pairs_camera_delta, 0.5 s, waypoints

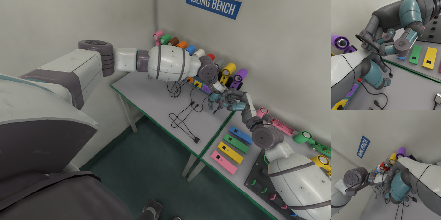R 263 -69 676, -84 -35 41, 53 -70 48, 0, tips 23 46 133, 28 62 135, 9 56 79. L 276 -15 792, -9 73 68, -98 4 -17, 12, tips 21 -35 153, 23 -81 155, 8 -54 92. Base. Camera 743, 0 -57 -82

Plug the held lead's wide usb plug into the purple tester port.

R: position x=+0 y=+0 z=+0 thumb thumb_x=+2 thumb_y=+10 thumb_z=-5 index index_x=+2 index_y=-9 index_z=-6 middle middle_x=+0 middle_y=-1 middle_z=+1 | L: position x=-11 y=+19 z=+8 rotation rx=-0.1 ry=+0.1 rz=-0.2 grip=+1 thumb thumb_x=+0 thumb_y=+0 thumb_z=+0 index index_x=+0 index_y=+0 index_z=+0 middle middle_x=+0 middle_y=+0 middle_z=+0 | base forward=+0 left=+0 turn_left=+0.0
